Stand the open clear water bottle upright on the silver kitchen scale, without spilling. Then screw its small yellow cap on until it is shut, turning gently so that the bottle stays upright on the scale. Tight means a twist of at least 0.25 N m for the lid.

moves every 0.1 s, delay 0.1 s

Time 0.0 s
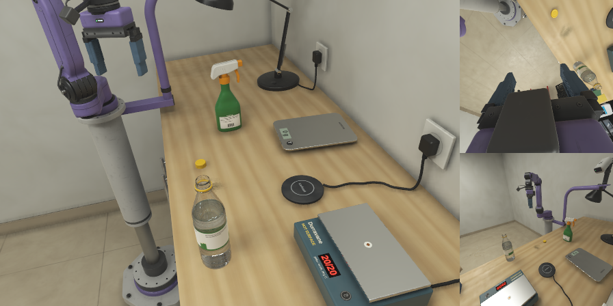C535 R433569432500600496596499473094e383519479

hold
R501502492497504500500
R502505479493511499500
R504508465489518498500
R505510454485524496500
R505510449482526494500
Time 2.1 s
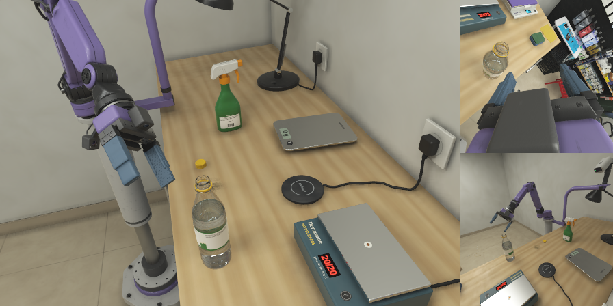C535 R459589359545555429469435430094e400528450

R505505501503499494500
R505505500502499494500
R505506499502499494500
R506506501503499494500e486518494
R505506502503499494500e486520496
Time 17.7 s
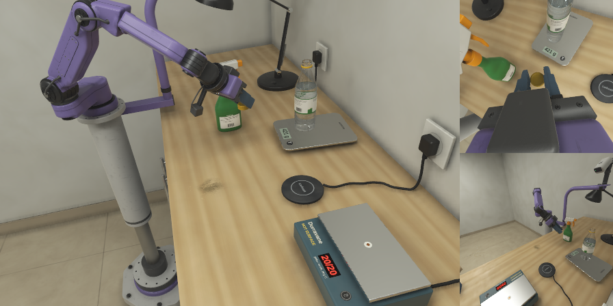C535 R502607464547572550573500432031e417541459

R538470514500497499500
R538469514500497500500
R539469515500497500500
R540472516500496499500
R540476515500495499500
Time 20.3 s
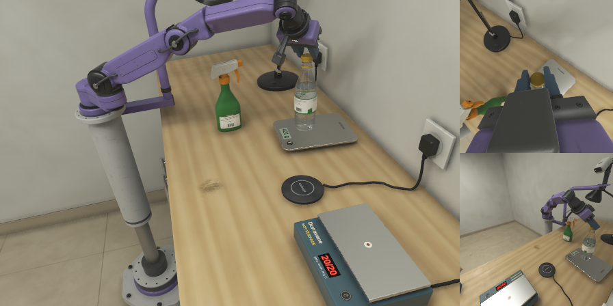C535 R546586482536572560586500448031e463563468

R500505499
R500506500
R500507500
hold
hold
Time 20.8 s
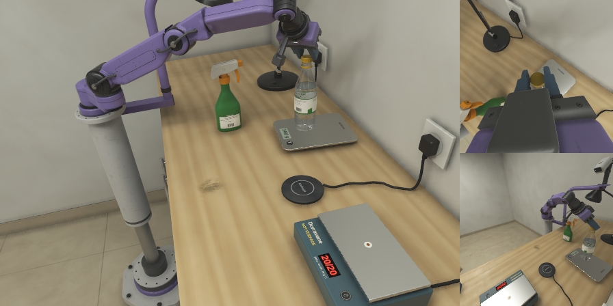C535 R545587482536572560586500448031e462563468

R500498499
R500491499
R500489501
hold
hold
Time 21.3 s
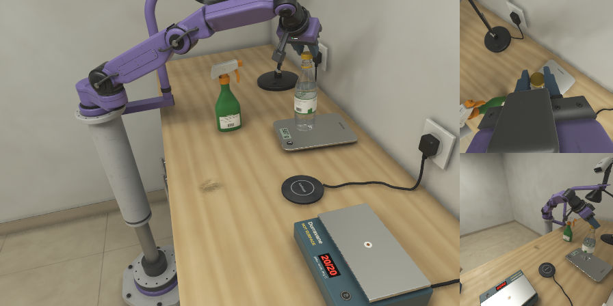C535 R545584482536572559586500448031e464562468

hold
hold
hold
hold
hold
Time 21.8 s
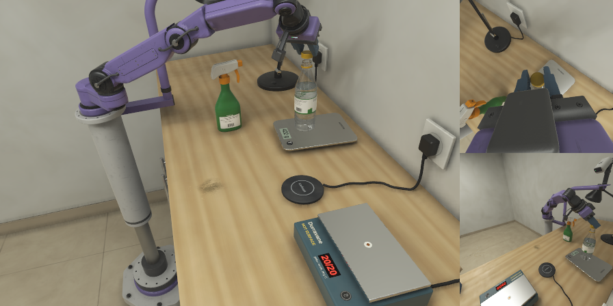C535 R545584482536572560586500448031e464562468

hold
R501504500
R501507500
R500508500
R500506500
R500505500
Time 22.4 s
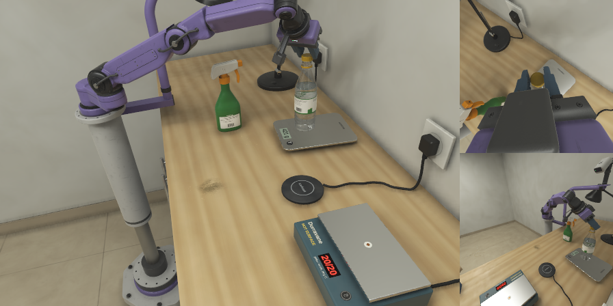C535 R545586482536572560586500448031e463563468

R500505499
R500504500
R500502500
R500501500
hold
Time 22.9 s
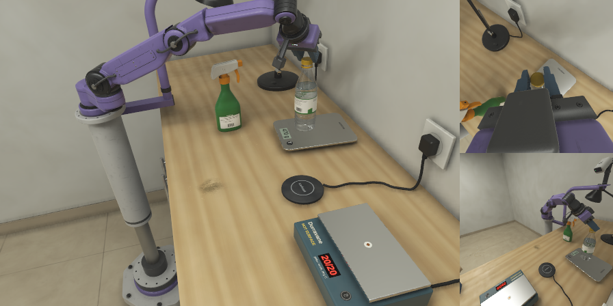C535 R545588482536572560586500448031e462563468

hold
R500504500500503500500
R501506500500507500500
R501507499500512500500e482493500
R502508499500517501500
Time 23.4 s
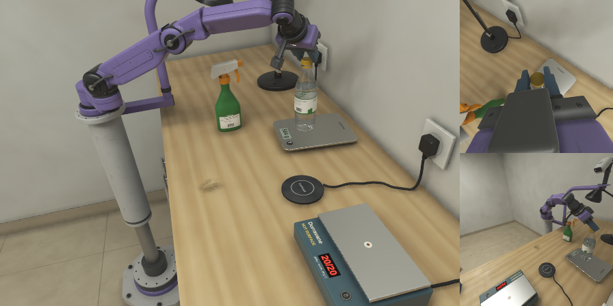C535 R546588482539572558583500444031e460561467

R502508499500522501500
R502508499499525501500
R502508498500526501500
R501509498500526501500
R501509498500526501500
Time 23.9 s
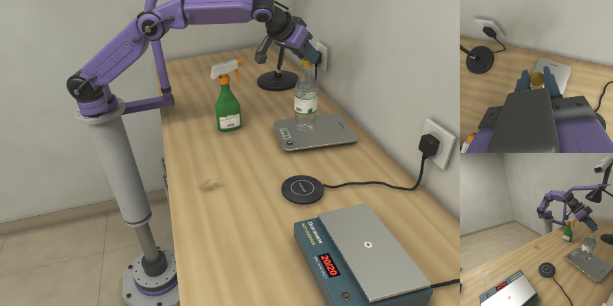C535 R546588481559571538554500416031e446552471

R501509497500527501500
R501509497500527502500
R500509498500526502500
R500509498500526501500
R500509498500526501500
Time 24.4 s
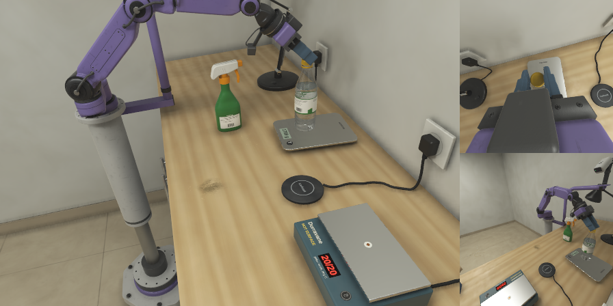C535 R547588480570571505508500400031e440543479

R500509498500527502500e508505516
R499509498500527502500
R499509497501527501500
R499509498501527501500
R499509498501527501500
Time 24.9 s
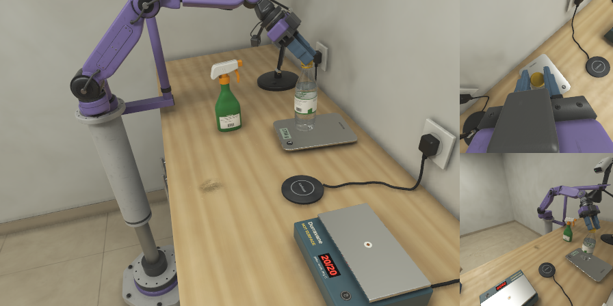C535 R547588479564571472460500409031e443544487

R498509498501527501500
R498509498501527501500
R498509499501527501500
R498509499501527501500
R498508499501524501500
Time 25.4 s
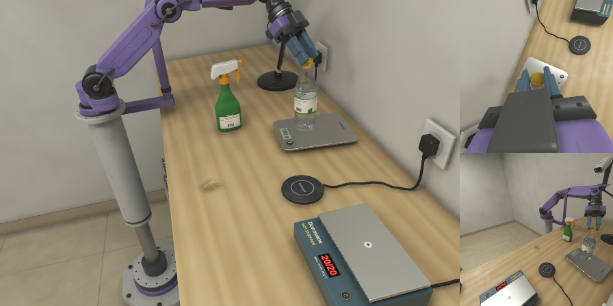C535 R546589477543571444421500439031e455551497

R499505499501515501500
R500501500501506501526
R500500500
hold
hold
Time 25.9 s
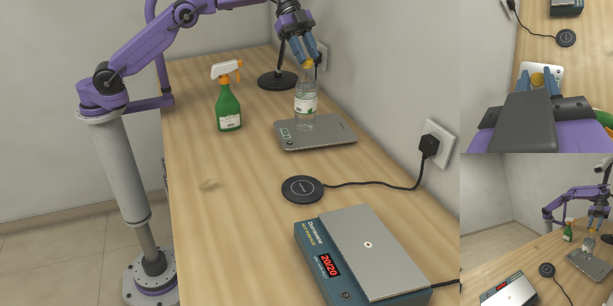C535 R545589477528571436409500459031e463556501

hold
hold
R500500500500498500500
R501500501500488500500
R502501501500476500500
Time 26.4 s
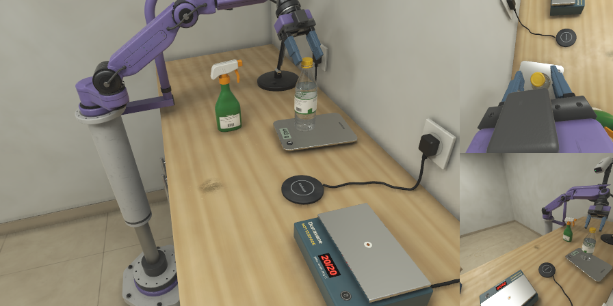C535 R545589477529572437409500458057e463555501

R503500501501466500500
R503500503501461500500
R503500503500462500500
R502501504500464500500
R502501504500467500500
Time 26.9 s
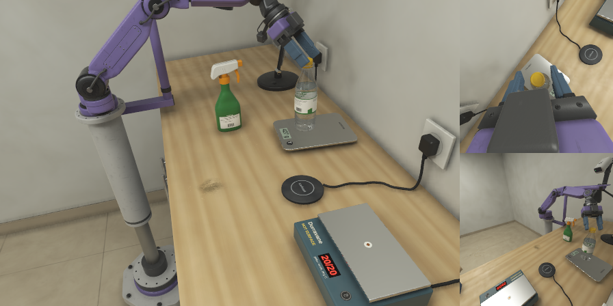C535 R547589478562572469455500411057e443543487

R501500503500471500500
R501500502500473500500
R501500502500474500500
R501500503500474500500
R500500503500473500500
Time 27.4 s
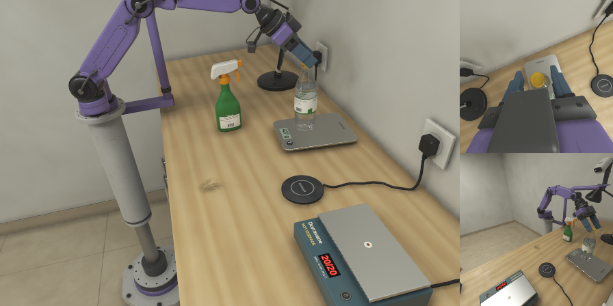C535 R547589480569572501502500400057e440542480

R500500504500470500500
R499500505500465500500
R499500505500464500500
R498500503500469499500
R498500503500478499460
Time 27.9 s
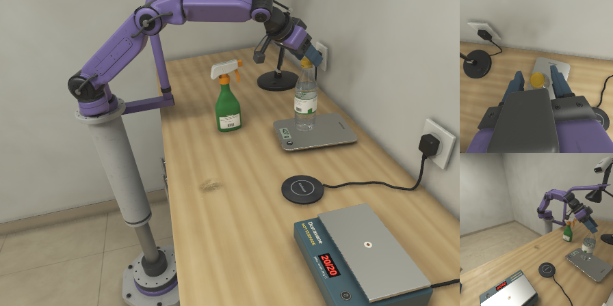C535 R547589482554572543562500421057e451554469

R499501501500489500460
R500501501500497500460
hold
R500500500500501500464
hold
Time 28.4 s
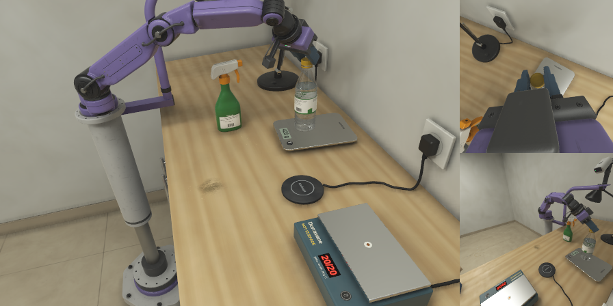C535 R546590482548572551573500431031e454557468

hold
hold
R500503500500503500500
R501506500500506500500
R501507499500512501500
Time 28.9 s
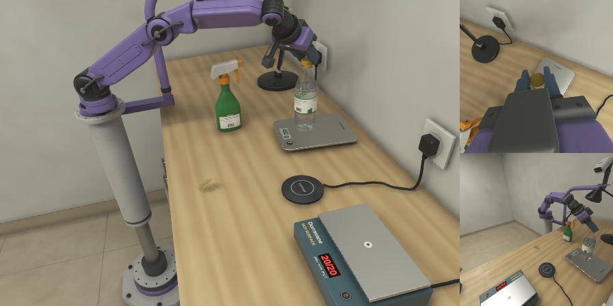C535 R546590482549572550571500430031e453556469

R501508498500517501500
R501508498500521501500
R502508498500524501500
R501509497500526501500
R501509497500526501500
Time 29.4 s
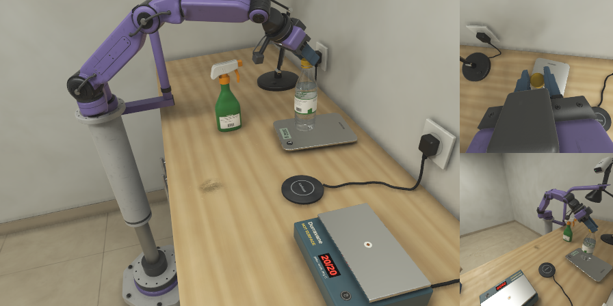C535 R547590481563571531545500410031e444548473

R501509497500526502500e494491515
R500509497500526502500
R499509497500526501500
R499509498500526501500
R500509498500526502500
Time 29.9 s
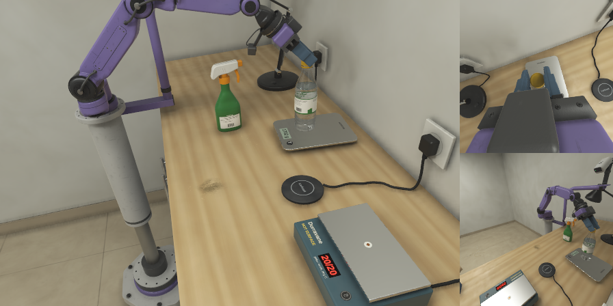C535 R547590480570571498498500400031e440541481

R499509497501526502500
R499509497501526501500
R499509498501526501500
R498509498501526501500
R498509498501526501500
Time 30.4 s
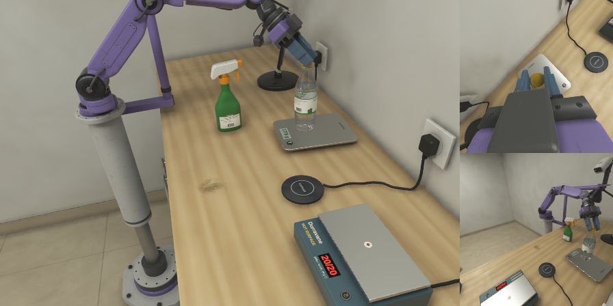C535 R547590478562571466452500412031e445543489

R498509498501526501500
R498509499501526501500
R498509499501526501500
R498508499501525501500
R499504500501516501500
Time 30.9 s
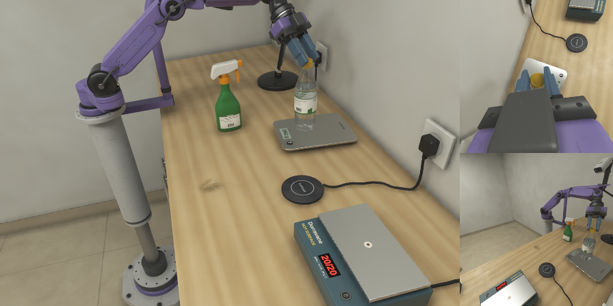C535 R546590477536571440414500449031e460552500

R500501500501506500535
R500500500501501500500
hold
hold
hold
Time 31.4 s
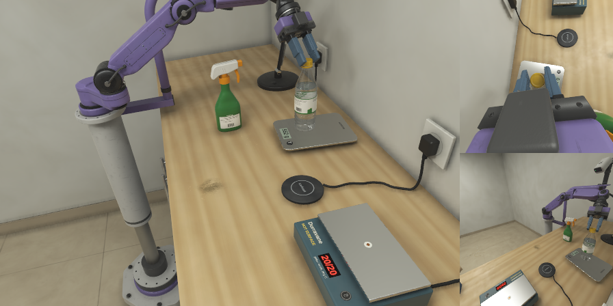C535 R545590477530572437410500457048e462553501

hold
R500500500501498500500
R502502499502487501500e488495490
R505504498504475503500
R507505498505466504500
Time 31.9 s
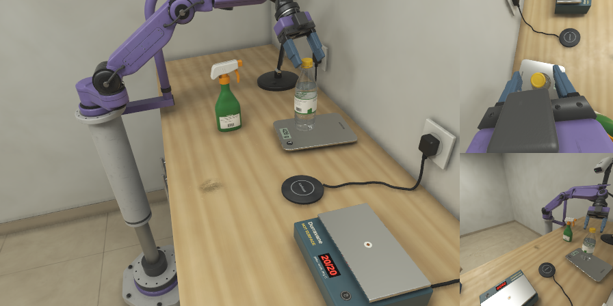C535 R546590477534573441414500450066e460552499

R509507502505461505500
R509508503504461505500
R509509504503464505500
R509510504503465505500
R508511507502465506500
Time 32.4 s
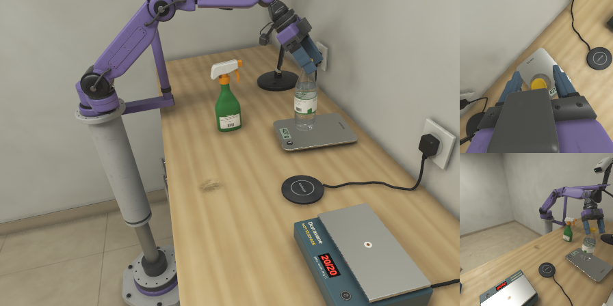C535 R550594478555581479464500407066e451547487

R507511509500464506500e513520485
R506512514500461503500e515524486
R504511514500460501500e515523487
R502509513500467500500
R501507511500476500483
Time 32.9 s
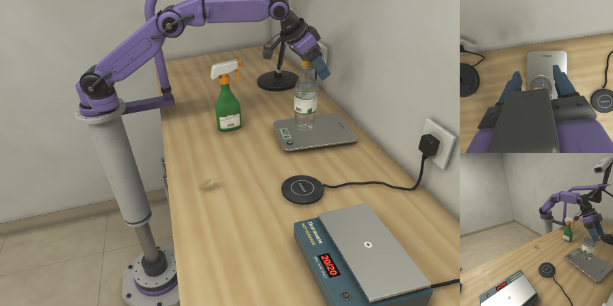C535 R554600483550585518533500406066e458556479

R502507506500488500500
R504508504
hold
R501501500500500500460
R500502500500500500460
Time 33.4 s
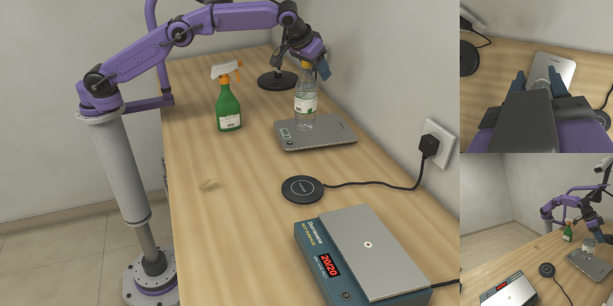C535 R555604487545585528553500415036e463561478

R500502500500500500490
R500502500500500500490
R500503500500500500490
R500508500
R500513500
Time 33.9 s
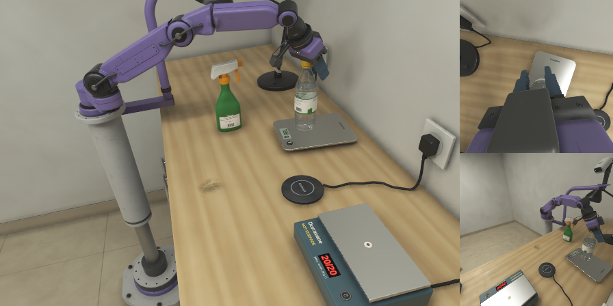C535 R555604487545585528553500415034e463561478

R501515500
R501516500
hold
hold
R501517499501503499500
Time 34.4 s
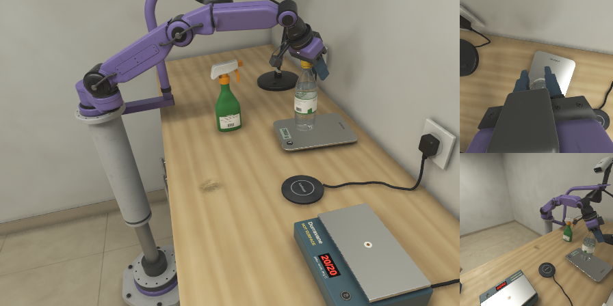C535 R555604486545585527553500415034e463561479

R502519498501507499500
R503520496501512500500
R504521494501517500500
R504521491501522500500
R503521490502525500500
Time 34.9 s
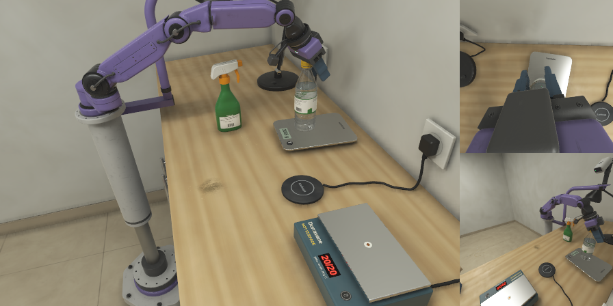C535 R556604484549585519538499407034e461559480

R502521489501527499500
R502521489501526499500
R502521494501516499500
hold
R501521499
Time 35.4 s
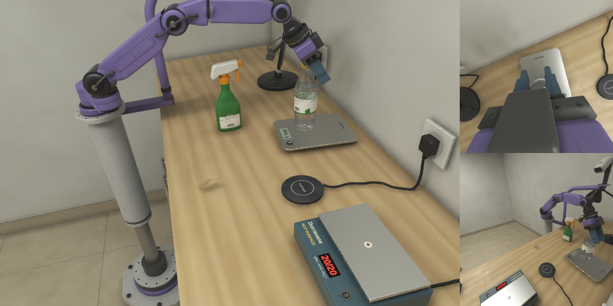C535 R557604480553585499498500400034e459555483

hold
R501521499500502500500
R501522498500505500500
R501522496500508499500e500508500
R500522495500511499500
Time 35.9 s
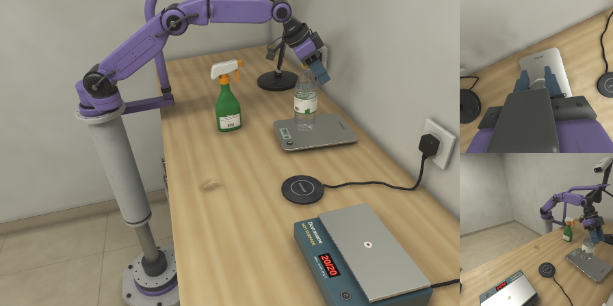C535 R557604479553585497495500400034e459555483

R500522493500514500500
R499523492500518500500
R498522491500521499500
R497522490500522499500
R497522491499521499500
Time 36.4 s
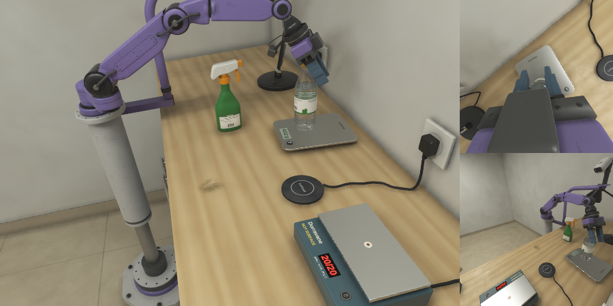C535 R556604476550585484469500405034e460555486

R499522494499514500500
hold
R501522498
hold
R501520498
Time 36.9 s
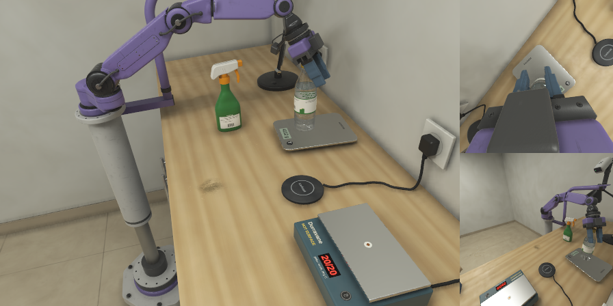C535 R555604474546585476452501412034e461556487

R501511498
R500502499498501500528
R501500499498501499500
hold
hold
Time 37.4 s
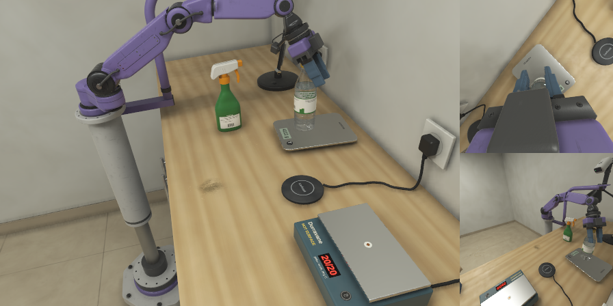C535 R555604474545586476452501412034e461555488

R500500499
hold
R500500501499500500513
R496493503
R491483506
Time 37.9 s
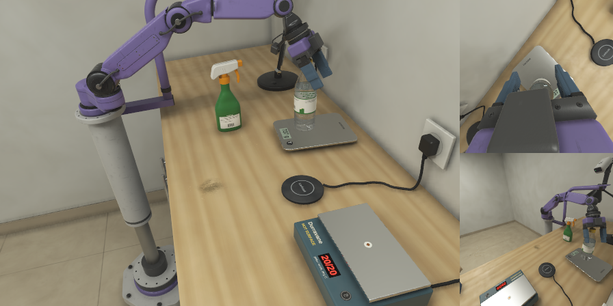C535 R555604474546585474452500413075e461555488

R486473508
R483468510500500499519
R481467510
R478467511
R472468510
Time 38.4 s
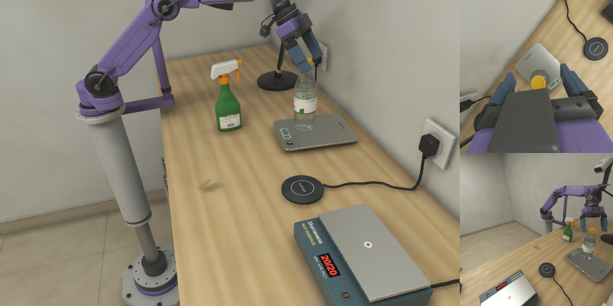C535 R547590478547584474452500412094e453546489

R469471509
R475479506
R484487504e487494499
R492494502
hold
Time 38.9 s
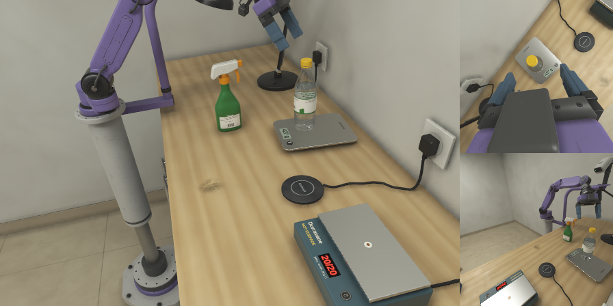C535 R533576482547584474452500413094e439536489

hold
hold
hold
hold
hold
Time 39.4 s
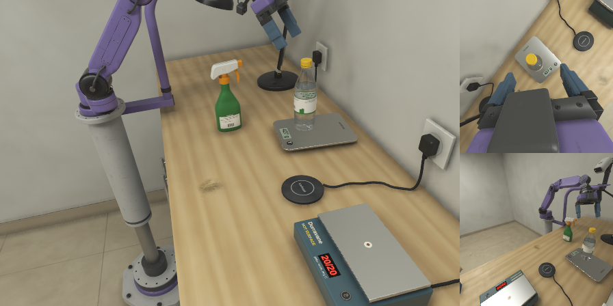C535 R533576482547585474452500413094e440536489

hold
hold
hold
hold
hold
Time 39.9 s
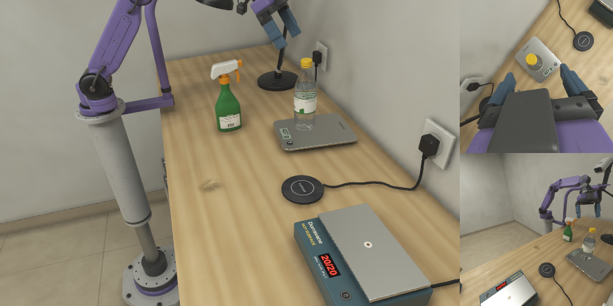C535 R533576482547585474452500413094e440536489

done
